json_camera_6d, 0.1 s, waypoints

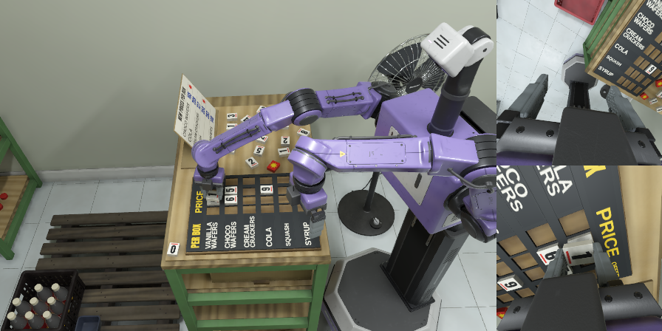R -123 100 1502, 5 66 75, -99 -8 14, 43. L 137 121 1033, 5 66 75, -35 -69 63, 94. Base. Camera 1262, -5 -66 -75
{"right": {"position": [-0.123, 0.100, 1.502], "rotation": [-0.154, 0.749, -0.644, -0.987, -0.083, 0.139], "gripper": 0.043}, "left": {"position": [0.137, 0.121, 1.033], "rotation": [-0.934, 0.293, -0.202, -0.353, -0.688, 0.634], "gripper": 0.094}, "base": [0.000, 0.000, 0.000]}

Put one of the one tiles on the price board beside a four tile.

{"right": {"position": [-0.126, 0.137, 1.493], "rotation": [0.002, 0.748, -0.664, -0.999, 0.034, 0.035], "gripper": 0.033}, "left": {"position": [0.137, 0.121, 1.034], "rotation": [-0.934, 0.293, -0.202, -0.353, -0.688, 0.634], "gripper": 0.094}, "base": [-0.001, 0.000, 0.001]}
